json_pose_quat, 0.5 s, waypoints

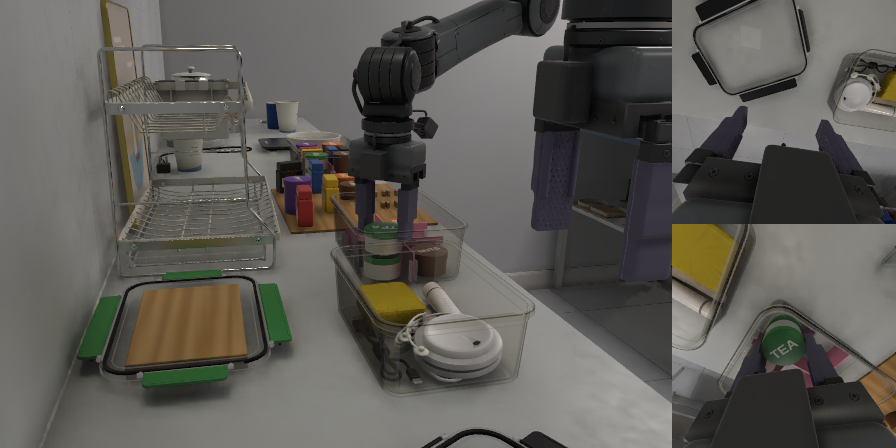R 434 -22 71, 0 0 -100, 70 -71 0, 53. L 419 409 197, 0 0 -100, 0 -100 0, 94. Base. Camera 674 758 324, -20 -93 -29, -98 21 0
{"right": {"position": [0.434, -0.022, 0.071], "rotation": [0.000, 0.926, 0.378, -0.003], "gripper": 0.053}, "left": {"position": [0.419, 0.409, 0.197], "rotation": [0.000, -1.000, 0.000, 0.000], "gripper": 0.094}, "base": [0.000, 0.000, 0.000]}

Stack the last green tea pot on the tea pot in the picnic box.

{"right": {"position": [0.434, -0.022, 0.064], "rotation": [-0.002, 0.928, 0.373, -0.002], "gripper": 0.068}}
